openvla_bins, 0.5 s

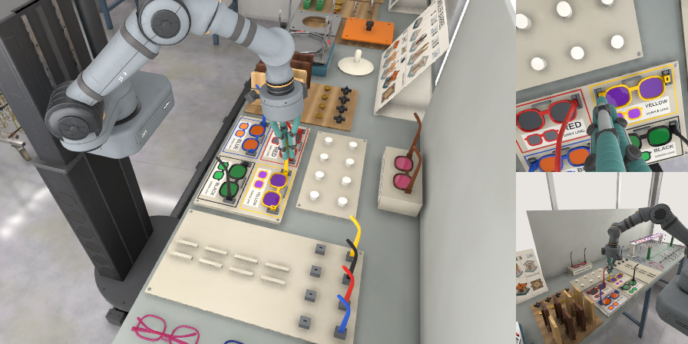R 80 -49 1000, 14 72 68, 19 65 -73, 5. Camera 768, 0 -70 -72

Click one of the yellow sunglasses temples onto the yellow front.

128 135 136 128 128 128 0
